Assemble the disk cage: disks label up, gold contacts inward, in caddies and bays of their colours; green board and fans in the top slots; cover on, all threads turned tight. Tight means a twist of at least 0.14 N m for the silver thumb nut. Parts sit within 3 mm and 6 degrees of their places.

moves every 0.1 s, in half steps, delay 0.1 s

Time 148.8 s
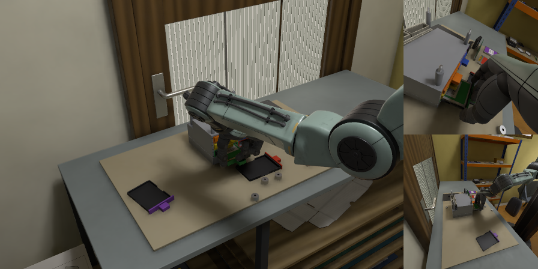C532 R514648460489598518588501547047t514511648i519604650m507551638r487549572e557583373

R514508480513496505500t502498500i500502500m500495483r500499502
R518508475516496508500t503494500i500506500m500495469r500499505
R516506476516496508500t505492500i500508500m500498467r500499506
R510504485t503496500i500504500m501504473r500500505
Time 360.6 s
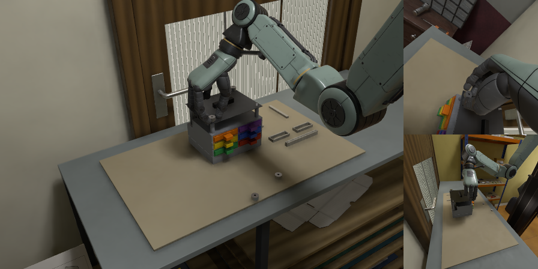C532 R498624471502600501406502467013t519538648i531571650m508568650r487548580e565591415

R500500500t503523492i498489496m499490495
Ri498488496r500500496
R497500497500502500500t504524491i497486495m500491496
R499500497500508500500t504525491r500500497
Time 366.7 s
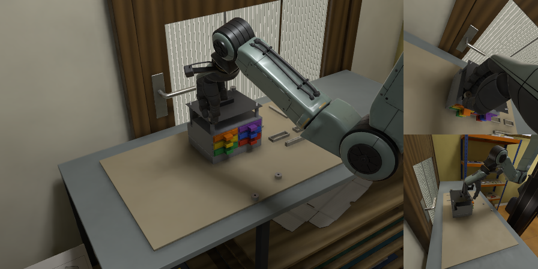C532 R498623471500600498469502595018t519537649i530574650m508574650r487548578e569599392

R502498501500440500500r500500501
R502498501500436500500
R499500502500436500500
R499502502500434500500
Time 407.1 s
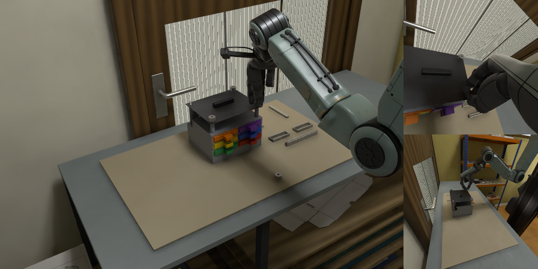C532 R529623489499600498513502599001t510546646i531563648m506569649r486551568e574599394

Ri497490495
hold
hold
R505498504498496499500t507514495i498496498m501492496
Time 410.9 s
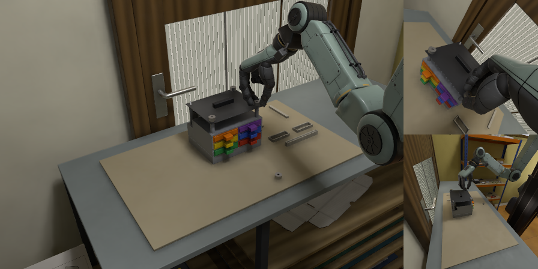C532 R530623490502600498423503564012t519538649i531570650m508568651r487549580e580598400

R501500498500502500500t503527491i498489496m499491495r500500496
R500500500500502500500t503524491m499491495
Rt503524492i498488496m499489495r500500497
Rt504527490i497486495m500489495r500500497
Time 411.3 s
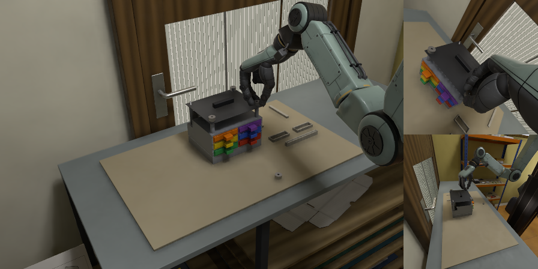C532 R530623489502600498424503565007t518542648i531569650m507567649r487549576e580599399

Rt505530488i497484494m500488494r500500497
R498500499500502500500t505533486i496483493m500488494r500501497
R498500499500508500500r500501497
R498500499500526500500r500501497
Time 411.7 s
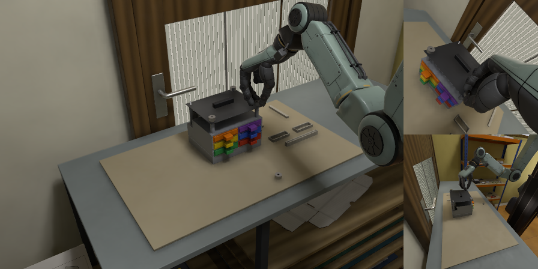C532 R530623490502600498425502566006t518542648i531569650m508566649r487549572e580599399

R498500499500544500500t507532486i496482493r500501497
R498500499500554500500
R498498499501556498500i497483493r500501498
R497500501501556498500
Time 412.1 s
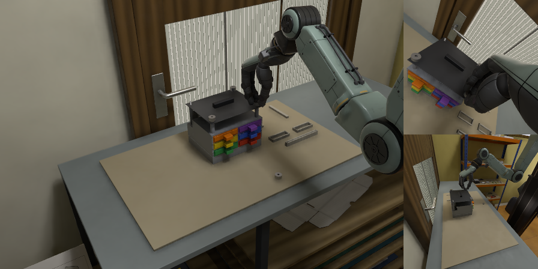C532 R530623489501600497451503587006t516543648i531568650m509567649r487551569e580600395

R499500502500552500500t510532486m498485492r500501499
R499498502500532500500
Rt513532487i496487495m498484492
hold
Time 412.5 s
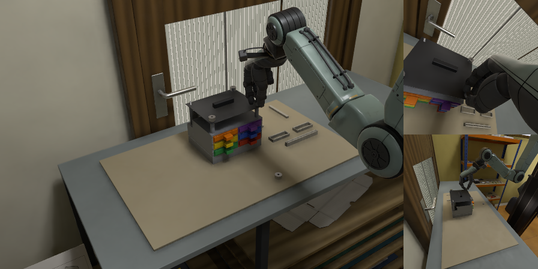C532 R530623489500600497478503598004t513544647i531565649m507568649r486552568e578600393

hold
R501498503500514500500t515532486i496487494
R501500503500528500500
R501500503500534500500
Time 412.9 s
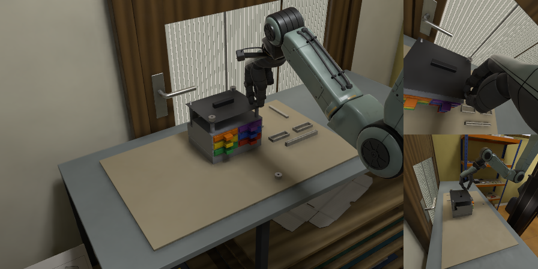C532 R529623489500600497485503599004t513544647i531566649m507568649r486552568e578600393

R501498503500532500500
R503498503501520498500t511530487i497487494
hold
hold
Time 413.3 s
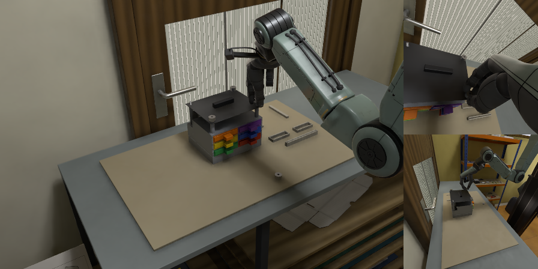C532 R529624489500600497502503600002t510545646i531565649m506568649r486552568e576599394

Rt512528490m501485493
Rt512519494i498494497m501491495r500499502
R503496503t510501500i500505500m501502499r500499506
R503494503t509489502i500512501m501509500r500497511
R503482503t509488502i500513501m501510500
R501468498t508489502i500511501m501509501r500499506
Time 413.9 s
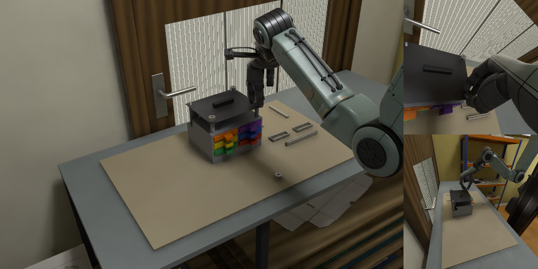C532 R530623489500600498503502600010t514542647i531571649m508571649r487550573e576599394

R506464479500504500500t503495500i500504500m500504500r500500502
R514468454500508500500t500499500r500500501
R521490422500512500500m500499500
R526518405500518500500i500499500
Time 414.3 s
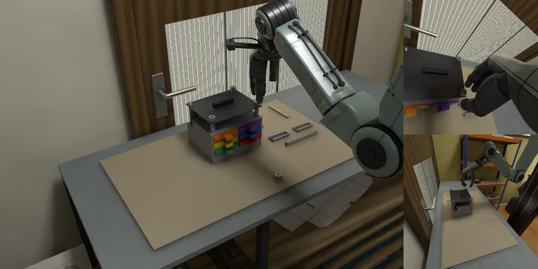C532 R531616485500600498506502600028t521532649i531580650m508579649r487549579e576600392

R521560412500522500500
R515592427501522498500
R514606435501518498500
R514604435500516500500
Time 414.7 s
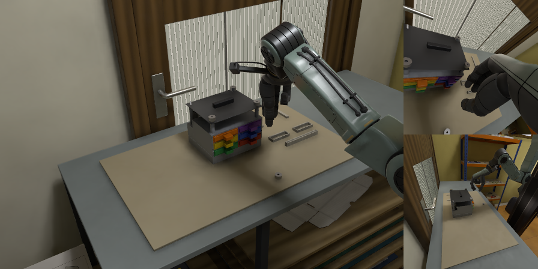C532 R536627466500600499521501598027t520533649i531579650m508579650r487548580e586602376

R516588437500514500500
R515570446500510500500
R510550459500506500500
R506532474500504500500
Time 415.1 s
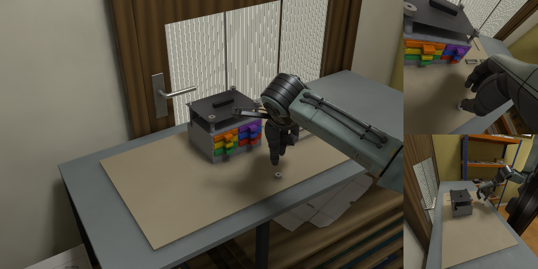C532 R539647453500600500531500595027t520533649i531579650m508579650r487548580e597601366

R502516488
hold
R500500500
hold
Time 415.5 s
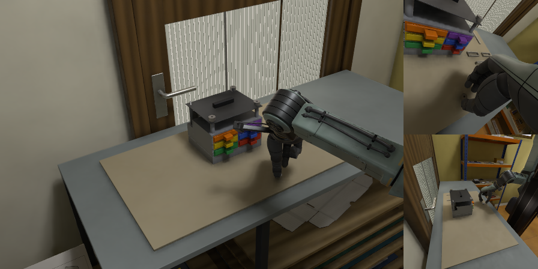C532 R539651449500600500533500594027t520533649i531579650m508579650r487548580e600601365

R500502500
R500512500
R500522500
R500528500
R500524500
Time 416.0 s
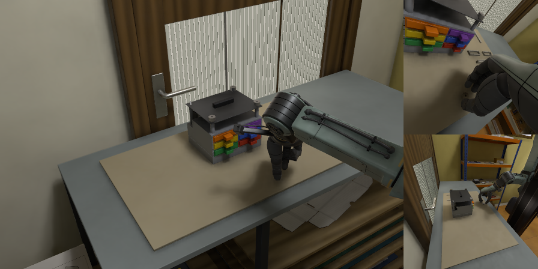C532 R539654449500600500533500595027t520533649i531579650m508579650r487548580e600601364

R500514500
R500504500
Rt500501500
hold
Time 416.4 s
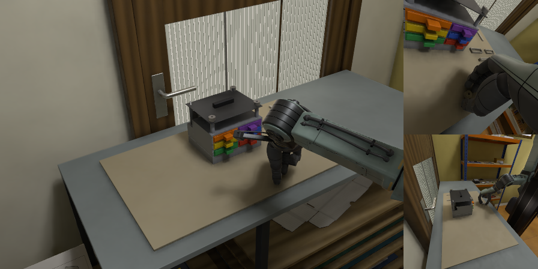C532 R539657449500600500533500595026t519533649i531579650m508579650r487548580e600601364

Rt500502500i500499500m500499500
Rt500505500i500495500m500495500
Rt500508500i500492500m500492500
Rt500506500m500495500
Rt500507499i500495500m500495500
Rt500508499i500496500m500496500
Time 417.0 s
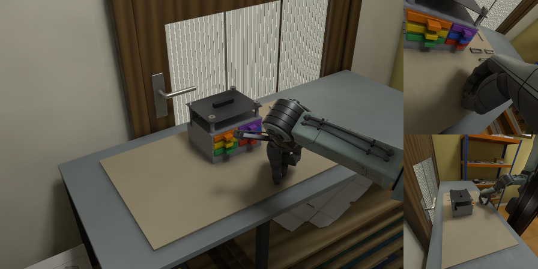C532 R539657449500600500533500595017t519535650i531571650m508572650r487548580e600601364

Rt500508498i499499499m500498499
Rt501516496i499495499m499495498r500500497
Rt502519494i498493498m499494497r500500496
Rt502520494i498491498m499492497
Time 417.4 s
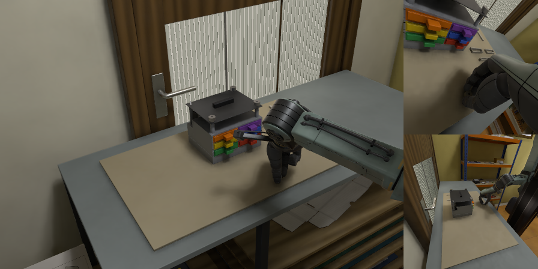C532 R539657449500600500533500595009t519541649i531569650m508569649r487549578e600601364

Ri498491496m500491496r500500497
Rt501514496i499492497m500493497r500500497
Ri499493497r500500497
Rt501511497i499494498m500495498r500501497
